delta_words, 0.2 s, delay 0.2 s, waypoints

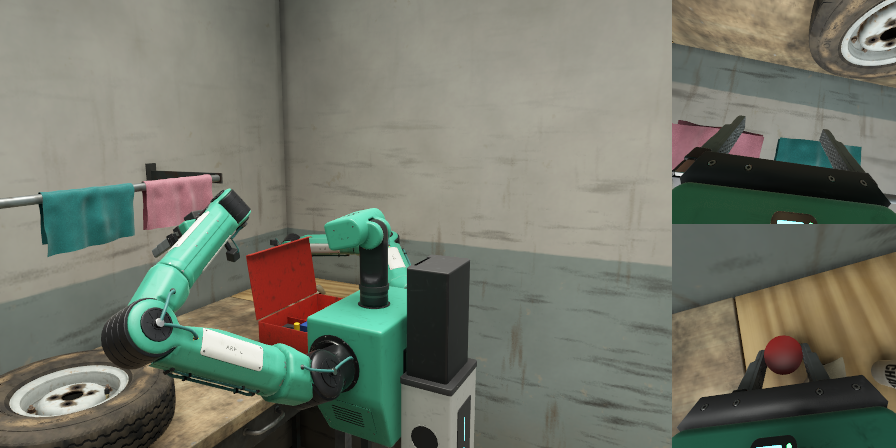R -270 601 2041, -44 83 34, 61 0 80, 49. L -392 272 1252, -73 50 46, -53 1 -85, 110. Base. Camera 656, 0 17 98, 100 2 0

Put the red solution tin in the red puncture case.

R right 7 up 55 tipaway 0 close 2 L right 1 B500500500
